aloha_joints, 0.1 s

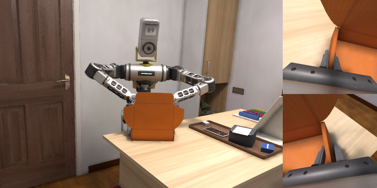R joints 99 27 -126 110 -136 60 -74, 500 -109 21, 60 -2 -80, -3 -100 -1, 27. L joints 82 36 -105 109 -141 68 -92, 504 115 22, 59 -2 -81, -3 -100 0, 9. Torso joints 420. Base. Camera 1751 -171 507, -98 8 -20, 8 100 4
[1.433, 0.629, -1.836, 1.911, -2.458, 1.181, -1.612, 0.08, 1.725, 0.467, -2.200, 1.912, -2.372, 1.048, -1.287, 0.24, 0.420, 0.000, 0.000, 0.000]

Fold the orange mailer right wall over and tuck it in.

[1.420, 0.631, -1.846, 1.913, -2.507, 1.174, -1.592, 0.00, 1.698, 0.403, -2.235, 1.866, -2.393, 1.117, -1.284, 0.24, 0.419, 0.000, 0.000, 0.000]
